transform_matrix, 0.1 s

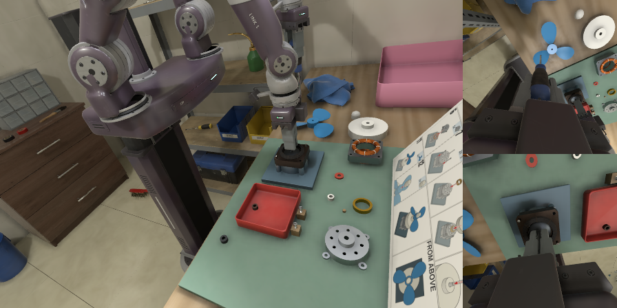R 398 -21 103, 0 1 -100, -1 -100 -1, 8. L 352 243 256, 0 -1 -100, 77 -63 0, 29. Base. Camera 584 -545 497, -49 66 -57, 87 43 -24
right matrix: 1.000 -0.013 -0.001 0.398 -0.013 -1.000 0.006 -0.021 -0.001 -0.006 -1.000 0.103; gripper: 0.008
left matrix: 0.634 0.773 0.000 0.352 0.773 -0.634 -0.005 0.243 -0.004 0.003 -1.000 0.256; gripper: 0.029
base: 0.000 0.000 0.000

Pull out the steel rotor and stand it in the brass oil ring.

right matrix: 1.000 -0.013 -0.002 0.397 -0.013 -1.000 0.004 -0.021 -0.002 -0.004 -1.000 0.137; gripper: 0.000
left matrix: 0.634 0.773 0.000 0.353 0.773 -0.634 -0.004 0.243 -0.003 0.003 -1.000 0.256; gripper: 0.000
